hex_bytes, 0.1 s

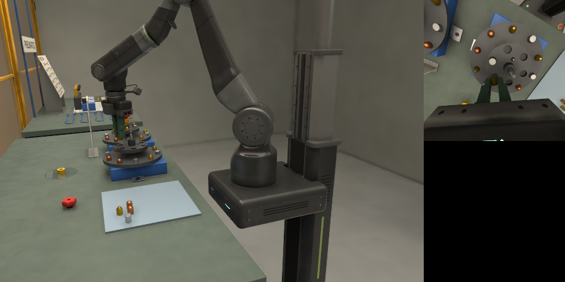R -331 283 1109, 0 100 0, 77 0 -64, 15. Base. Camera 417, -1 27 96, 100 2 0

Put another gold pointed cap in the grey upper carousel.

7F7808841800800800EC4800800800
